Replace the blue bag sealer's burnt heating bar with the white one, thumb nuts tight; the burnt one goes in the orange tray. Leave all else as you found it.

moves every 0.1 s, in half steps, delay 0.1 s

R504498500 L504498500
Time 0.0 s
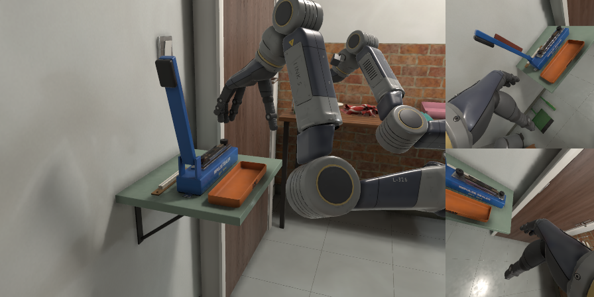C519 R576569549500600500426500567096t515488623i521606624m504606625r487607622l472604602e609565475 L514552449500600500574500433096t515512623i521394624m504394625r487393622l472396602e539564389

hold
Li501500500r500511501l500502501
R502500499 Li502500500m501500500r500542494l502524507
Li502500500m502500500r502563467l506554496
Lr503551448l507561468
Ll504538454
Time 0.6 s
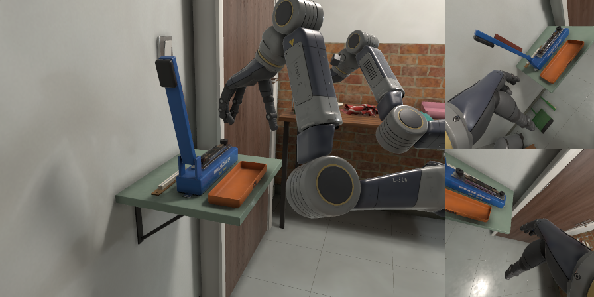C519 R576569549500600500426500567096t515488623i521606624m504606625r487607622l472604602e609565475 L514552449500600500574500433096t515512623i523395624m505394625r488437614l474423609e539564389

Ll502511463
Ll500500484
Lr500500495l501500494
hold
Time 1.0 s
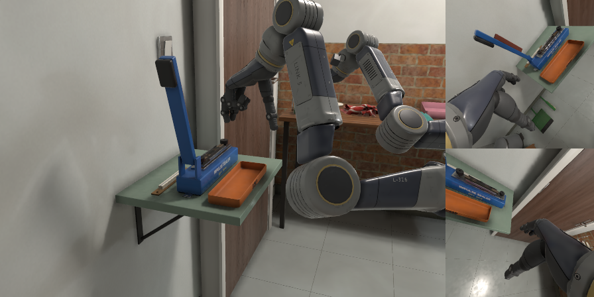C519 R576569549500600500426500567096t515488623i521606624m504606625r487607622l472604602e609565475 L514552449500600500574500433096t515512623i523394624m506394625r490460571l479461562e539564389

Ri501500500r500489501l500498501 Lr500499497
Ri502500500m501500500r500458494l502476507
Ri502500500m502500500r502437467l506446496
Rm502500500r503449447l507439468
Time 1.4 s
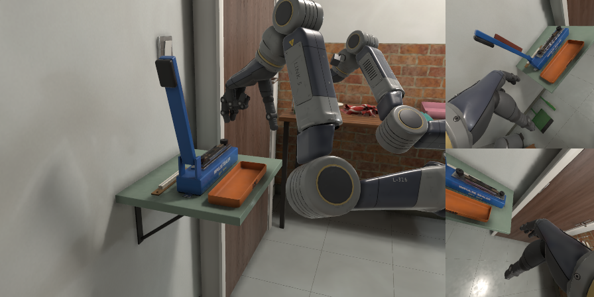C519 R576569549500600500426500567096t515488623i522605624m504606625r487590622l472598605e609565475 L514552449500600500574500433096t515512623i523394624m506394625r490460567l479461559e539564389

Rr502476456l505461455
Rr501496479l501489465
Rl500501483
Rr500500498
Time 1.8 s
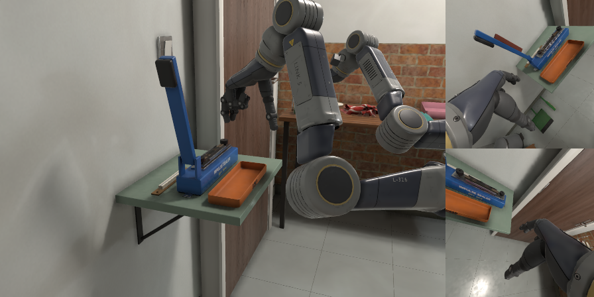C519 R576569549500600500426500567096t515488623i523606624m506606625r490539571l479538566e609565475 L514552449500600500574500433096t515512623i523394624m506394625r490460567l479461559e539564389

Rr500501496l501500497
hold
Rr500500498e500498500 L502500499e499500498
Rr500500499e499496498 Le499500498
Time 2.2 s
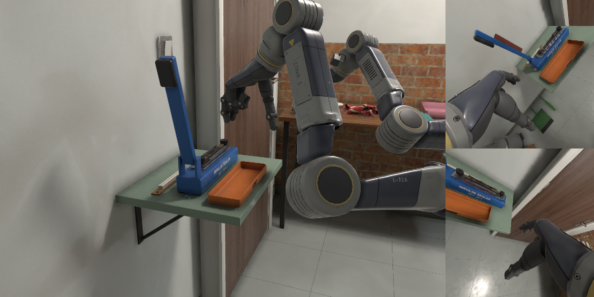C519 R576569549500600500426500567096t515488623i523606624m506606625r490540567l479539560e609565475 L514552449500600500574500433096t515512623i523394624m506394625r490460567l479461559e539564389

Re499496498 Le498498496
Re498496496 Le498500496
hold
R503502501e498496496 Le498500496
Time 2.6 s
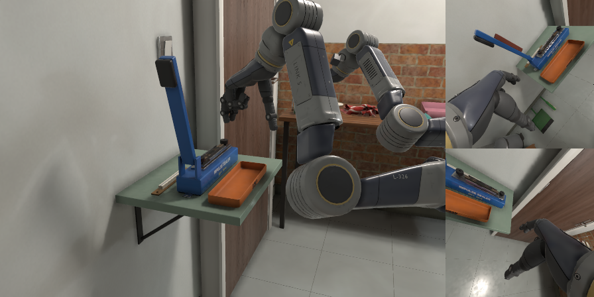C519 R576569549500600500426500567096t515488623i523606624m506606625r490540566l479539560e608563474 L514552449500600500574500433096t515512623i523394624m506394625r490460567l479461559e539564389

Re500492494 Le500496494
Re500490494 Le500496494
Re500492494 Le500498496
Re501490493 Le502496495
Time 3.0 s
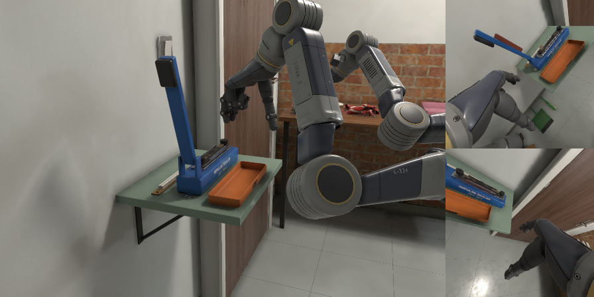C519 R576569549500600500426500567096t515488623i523606624m506606625r490540566l479539560e608562473 L514552449500600500574500433096t515512623i523394624m506394625r490460567l479461559e539563387

Re501490493 Le502496495
Re501488493 Le503496492
Re501488493 L504500500e505496491
Re503486492 Le505494491
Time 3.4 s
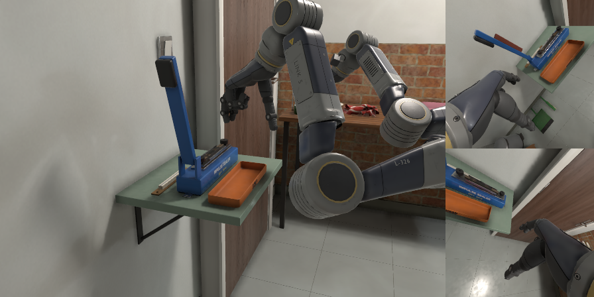C519 R576569549500600500426500567096t515488623i523606624m506606625r490540566l479539560e609559471 L514552449500600500574500433096t515512623i523394624m506394625r490460567l479461559e540562386

Re503486492 Le507494491
Re503486492 Le508494493
Re503486492 Le508494493
Re504488494 Le509494494
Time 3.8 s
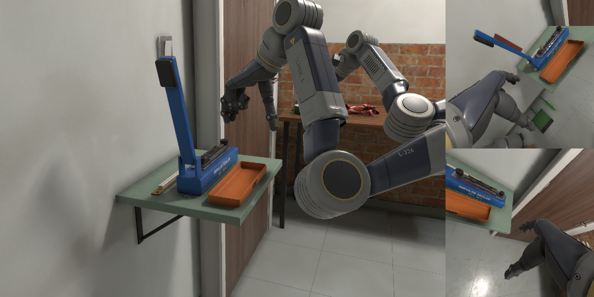C519 R576569549500600500426500567096t515488623i523606624m506606625r490540566l479539560e609556469 L514552449500600500574500433096t515512623i523394624m506394625r490460567l479461559e541561384

Re504488494 Le510494494
Re506486493 Le510494494
Re506486493 Le510494494
Re507486495 Le512492493
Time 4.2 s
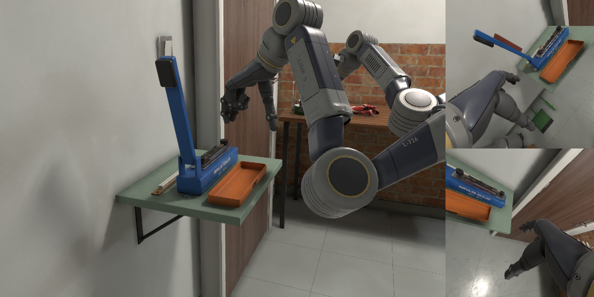C519 R576570549500600500426500567096t515488623i523606624m506606625r490540566l479539560e610553467 L514552449500600500574500433096t515512623i523394624m506394625r490460567l479461559e543559382

Re507486495 Le513492495
Re507484495 Le513492495
Re507484495 Le515492494
Re509484494 Le515490494
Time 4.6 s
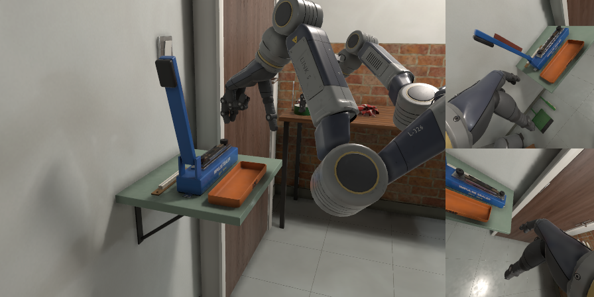C519 R576569549500600500426500567096t515488623i523606624m506606625r490540566l479539560e612549466 L514552449500600500574500433096t515512623i523394624m506394625r490460567l479461559e546557380

Re509484494 Le515490494
Re509484496 Le516490496
Re509482496 Le517490495
Re509482496 Le517488495
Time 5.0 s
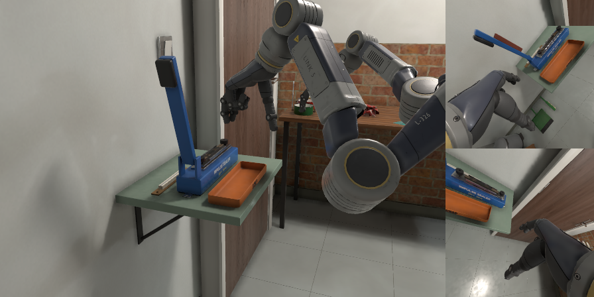C519 R576570549500600500426500567096t515488623i523606624m506606625r490540566l479539560e614545464 L514552449500600500574500433096t515512623i523394624m506394625r490460567l479461559e550555379

Re509482496 Le518488497
R504498500e509482496 Le518488497
Re507486497 Le514490498
Re506488500 Le510492498
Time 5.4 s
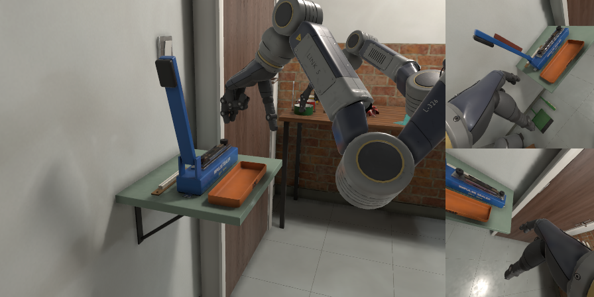C519 R576570549500600500426500567096t515488623i523606624m506606625r490540566l479539560e616541463 L514552449500600500574500433096t515512623i523394624m506394625r490460567l479461559e554552378

R502498499e504490500 L503496501e508492499
Re504490500 Le508492499
hold
Re503494501 L504496498e504496500
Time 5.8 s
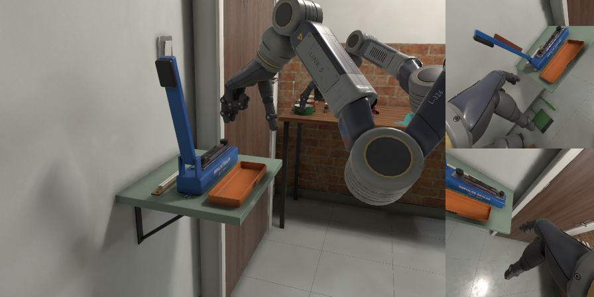C519 R576569549500600500426500567096t515488623i523606624m506606625r490540566l479539560e617539463 L514552449500600500574500433096t515512623i523394624m506394625r490460567l479461559e557551377

hold
hold
hold
hold
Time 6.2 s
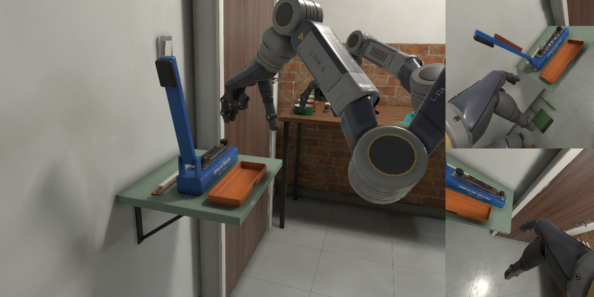C519 R576570549500600500426500567096t515488623i523606624m506606625r490540566l479539560e617538463 L514552449500600500574500433096t515512623i523394624m506394625r490460567l479461559e557550377

hold
R504494500
R504490505501502502500
R502484510500504506500e500502511
R502476516501504508500e500506517
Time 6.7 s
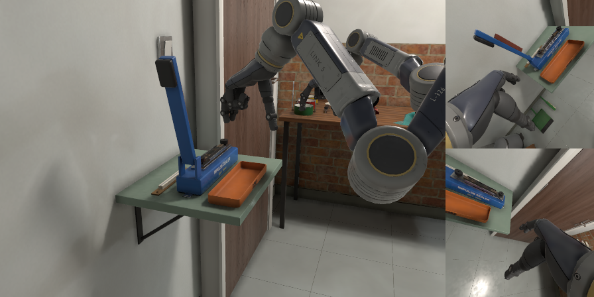C519 R576568550499600500427499568096t515488623i523606624m506606625r490540566l479539560e617538463 L514552449500600500574500433096t515512623i523394624m506394625r490460567l479461559e557550377

R504468520502506510500e499508520
R503462523501508513500e499510524
R502454525502508514500e499510529
R503446529502510516500e498512533
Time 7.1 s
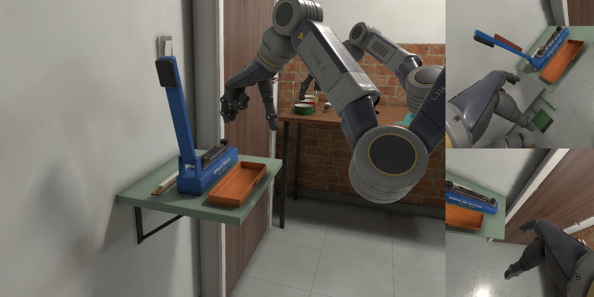C519 R575561555491600502430492571096t515488623i523606624m506606625r490540566l479539560e617540467 L514552449500600500574500433096t515512623i523394624m506394625r490460567l479461559e558550377

R503440529503510518500e502516536
R504434526504508520500e504516542
R505430522505506522500e505516545
R505428517505506522500e509518548
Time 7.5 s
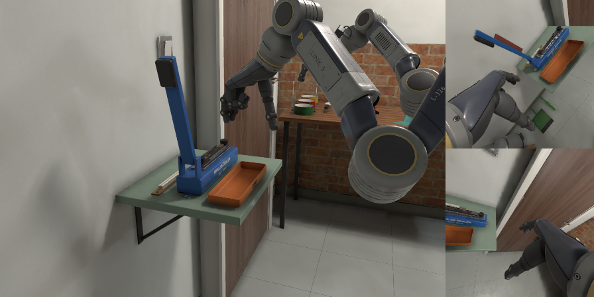C519 R575547561477597505437481576096t515488623i523606624m506606625r490540566l479539560e617543475 L514552449500600500574500433096t515512623i523394624m506394625r490460567l479461559e557550377

R505428513504504520500e510518552
R505430507504502520500e514518555
R505434496503500518500e519520557
R504440488502496516500e521520558
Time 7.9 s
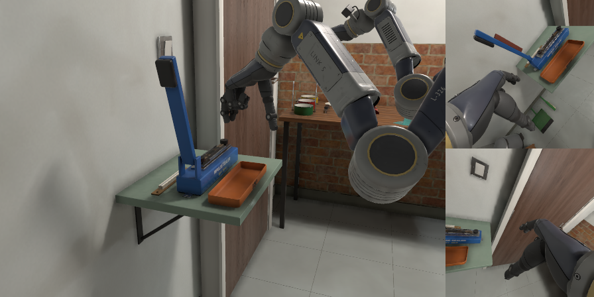C519 R574531563463592509443469576096t515488623i523606624m506606625r490540566l479539560e620547486 L514552449500600500574500433096t515512623i523394624m506394625r490460567l479461559e557550377

R504450479501492513500e526520559
R504460468499490509500e531520561
R503474460498490505500e537520558
R503488455496488502500e540520555
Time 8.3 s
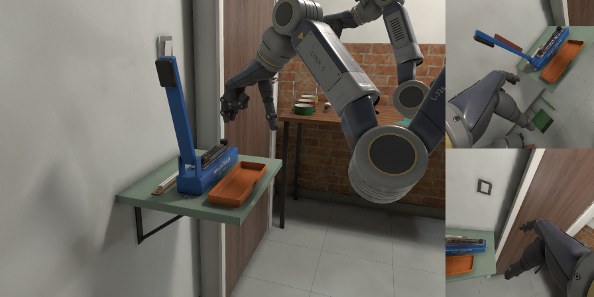C519 R574521557455589508442464573096t515488623i523606624m506606625r490540566l479539560e626552500 L514552449500600500574500433096t515512623i523394624m506394625r490460567l479461559e557550377

R505500455497488497500e542518554
R508510462501492493500e545518553
R509516475507496491500e548516549
R509520485511500491500e551514546
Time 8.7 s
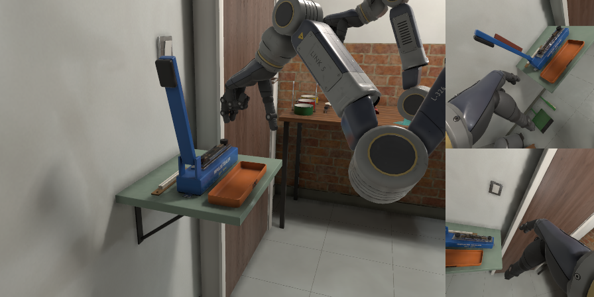C519 R575522548458591505436466569096t515488623i523606624m506606625r490540566l479539560e635556512 L514552449500600500574500433096t515512623i523394624m506394625r490460567l479461559e558550377

R510526492514502492500e553514541
R510532492515500490500e552512537
R509540490513500488500e553510535
R509548485510498487500e556510531
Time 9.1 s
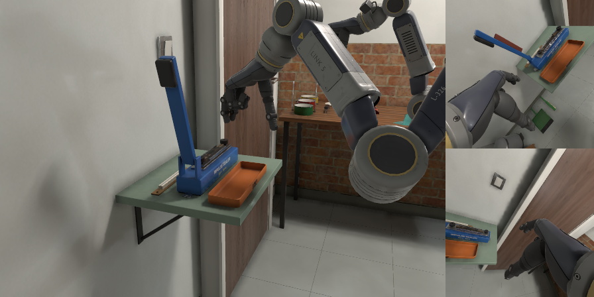C519 R577529546465593516434464566096t515488623i523606624m506606625r490540566l479539560e647559521 L514552449500600500574500433096t515512623i523394624m506394625r490460567l479461559e558550377

R512556482507498486500e555510525
R516560481505498487500e554510521
R517564478502496488500e555510519
R521568476499496487500e554508515
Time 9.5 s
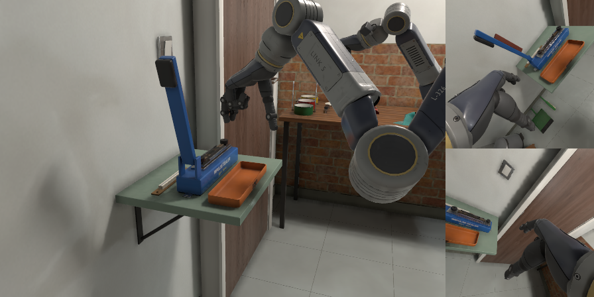C519 R580542543474595520429467563096t515488623i523606624m506606625r490540566l479539560e659561527 L514552449500600500574500433096t515512623i523394624m506394625r490460567l479461559e558550377

R524570473498496486500e550506512
R525570471497496486500e547506509
R527566470495496489500e545504505
R528564469493496488500e542504502
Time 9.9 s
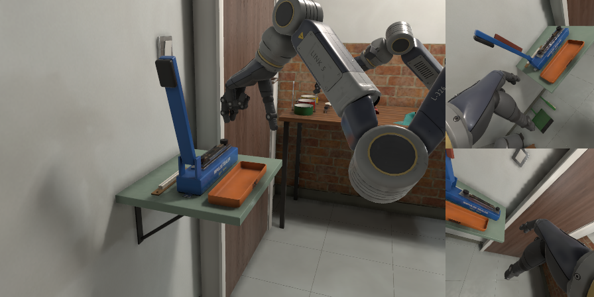C519 R585558536483597518425476561096t515488623i523606624m506606625r490540566l479539560e671563529 L514552449500600500574500433096t515512623i523394624m506394625r490460567l479461559e557550377

R528562467491496489500e538504502
R529558465492496490500e535504501
R530554466492498490500e532502498
R528548469490498491500e529502497
